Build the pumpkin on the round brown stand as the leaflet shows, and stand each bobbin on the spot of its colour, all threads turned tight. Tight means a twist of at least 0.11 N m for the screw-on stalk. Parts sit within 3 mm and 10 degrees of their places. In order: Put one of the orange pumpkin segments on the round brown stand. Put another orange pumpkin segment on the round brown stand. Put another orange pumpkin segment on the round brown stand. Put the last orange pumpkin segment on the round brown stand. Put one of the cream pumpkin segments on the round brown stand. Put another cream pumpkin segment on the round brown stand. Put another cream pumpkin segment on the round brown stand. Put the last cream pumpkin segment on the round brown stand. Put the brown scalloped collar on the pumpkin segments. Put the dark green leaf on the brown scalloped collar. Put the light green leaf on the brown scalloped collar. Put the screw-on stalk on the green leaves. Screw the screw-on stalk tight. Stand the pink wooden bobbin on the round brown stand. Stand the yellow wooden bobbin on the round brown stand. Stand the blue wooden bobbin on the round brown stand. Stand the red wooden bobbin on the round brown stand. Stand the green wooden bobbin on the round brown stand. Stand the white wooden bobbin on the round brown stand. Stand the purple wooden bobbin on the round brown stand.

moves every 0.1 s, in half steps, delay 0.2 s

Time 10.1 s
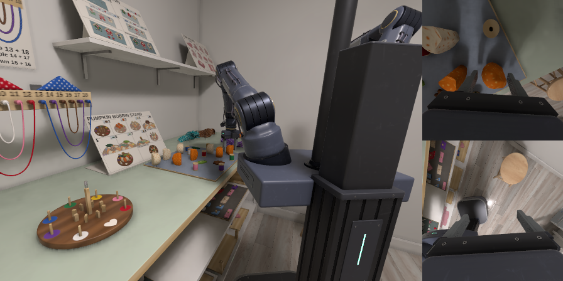C513 R666507517500600500599500512110e664437439 L529588542500600500588500548067e516477485

L499498498500500500460
L500500498500500500490
L499482498500500500490
L497452495500500500490e490474483
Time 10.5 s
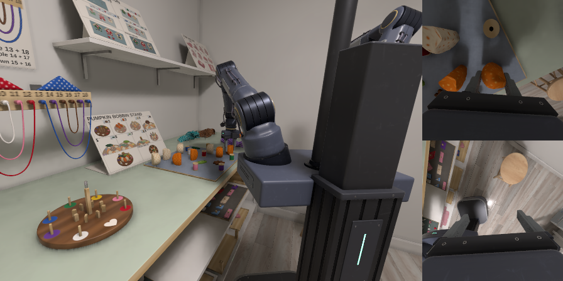C513 R666507517500600500599500512110e664437439 L529588542500600500588500548049e516477485

L489422485500498500500e483452467
L478406472500494500500e481438452
L465404456500492500500
L453412441500490500500
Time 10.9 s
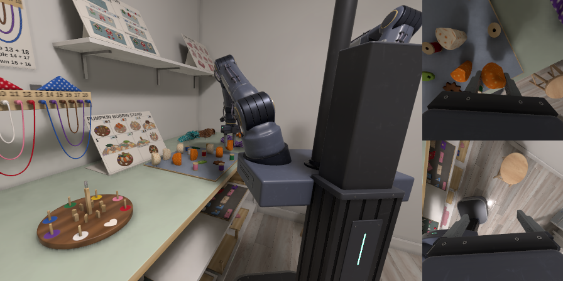C513 R666507517500600500599500512110e664437439 L528577540500600500587500549049e514471482

L442430428500490500500
L437448421500488500500
L430460415498488500500
L429474411498488500500
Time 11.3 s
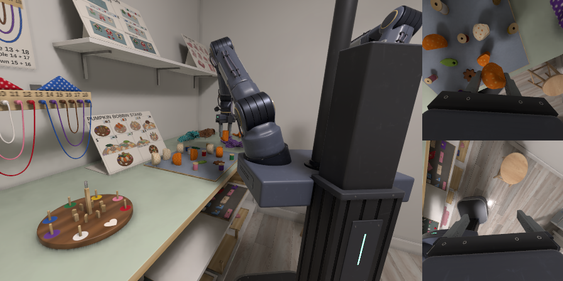C513 R666507516500600500599500512110e664437439 L518561528500600501584499555049e508457468

L427482410498488500500
L429484411500488500500
L428484408500488500500
L426484406500490500500
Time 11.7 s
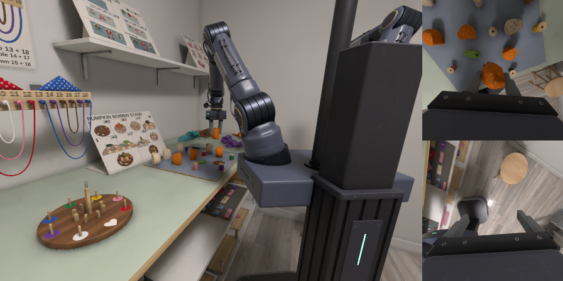C513 R666507516500600500599500512110e664437439 L504556511500600501579499562049e502448452

L428486408500490500500
L428486408498488500500
L432486409498488500500
L432486407500488502500
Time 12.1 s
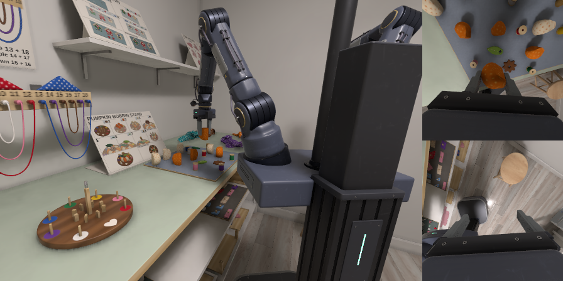C513 R666507516500600500599500512110e664437439 L489553492501600501573499568049e499443436

L432486407500488502500
L431484405500488500500
L431484403500488500500
L435486404500490500500
